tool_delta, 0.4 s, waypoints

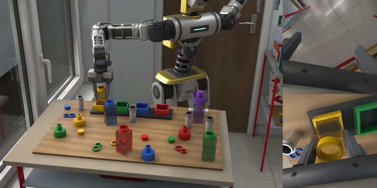R -190 748 1621, 0 100 0, 99 0 -15, 50. L 640 392 1885, 0 100 0, 88 0 48, 110. Base. Camera 847, 0 42 91, 100 0 0

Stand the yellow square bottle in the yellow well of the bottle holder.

R500500500500500500510 L500500500 B500500500
